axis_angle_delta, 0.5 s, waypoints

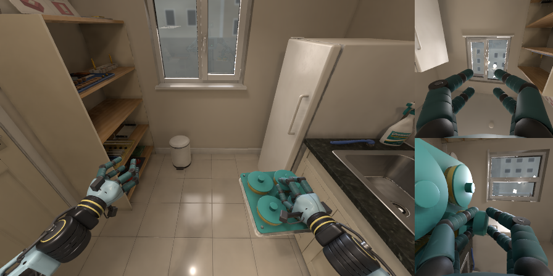R 492 -258 691, 98 16 -14, 14 3 99, 11, tips 19 -16 131, 19 11 130, -19 11 129, -19 -18 131. L 518 259 744, 98 -17 -1, 17 98 0, 34, tips 19 25 131, 19 -25 131, -19 -25 131, -19 25 131. Base. Head 0 34. Camera 146 -1 1111, 82 0 -57, 0 -100 0

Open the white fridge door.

right position: -0.3 0.1 0.4; rotation: 0.22 -0.98 0.02 0.3; gripper: 0.0; thumb: -0.1 2.8 -1.5; index: 0.0 -3.5 -2.5; middle: 0.0 -3.4 -2.5; ring: 0.0 4.1 -2.7
left position: -0.3 0.1 0.1; rotation: -0.53 -0.85 0.04 0.1; thumb: 0.0 0.0 0.0; index: 0.0 -0.1 0.0; middle: 0.0 -0.1 0.0; ring: 0.0 -0.1 0.0
base: 0.7 0.0 0.0
